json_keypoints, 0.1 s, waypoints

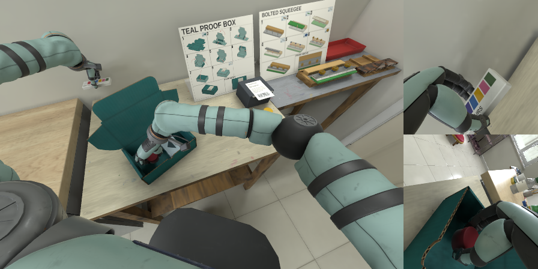R 302 257 49, 13 15 -98, -74 67 0, 31, tips 13 16 104, 18 59 105, 4 60 105. L 541 612 126, -10 18 -98, -88 -47 0, 35, tips 13 -14 105, 18 -62 105, 3 -61 106. Base. Head 15 48. Camera 141 24 503, 53 17 -83, 26 -97 -3
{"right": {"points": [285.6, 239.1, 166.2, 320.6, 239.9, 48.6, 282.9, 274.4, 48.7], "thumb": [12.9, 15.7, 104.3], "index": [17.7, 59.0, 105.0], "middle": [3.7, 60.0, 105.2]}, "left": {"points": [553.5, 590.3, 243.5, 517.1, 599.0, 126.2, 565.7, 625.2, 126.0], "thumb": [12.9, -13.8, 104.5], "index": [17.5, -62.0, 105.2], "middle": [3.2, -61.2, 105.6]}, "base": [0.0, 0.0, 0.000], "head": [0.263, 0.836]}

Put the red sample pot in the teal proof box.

{"right": {"points": [285.8, 238.8, 144.6, 315.7, 244.6, 27.1, 288.6, 269.4, 27.2], "thumb": [13.7, 32.2, 100.7], "index": [17.1, 48.4, 102.2], "middle": [4.1, 53.2, 103.2]}, "left": {"points": [552.2, 590.4, 243.4, 523.0, 603.0, 126.0, 558.7, 621.7, 126.0], "thumb": [12.3, -25.7, 102.4], "index": [17.4, -57.4, 104.4], "middle": [3.7, -53.4, 104.0]}, "base": [0.0, 0.1, 0.000], "head": [0.253, 0.836]}
